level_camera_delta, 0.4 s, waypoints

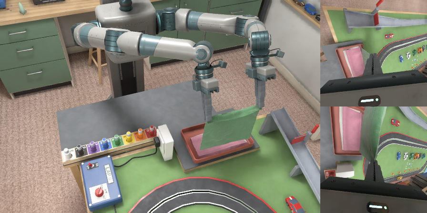R 198 848 699, 15 88 -45, 29 -47 -83, 2. L 422 851 776, 15 89 -44, 29 -46 -84, 2. Camera 1130, 1 75 66, 100 -1 0

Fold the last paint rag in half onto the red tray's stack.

R500500500501500500499 L500500500500500500499
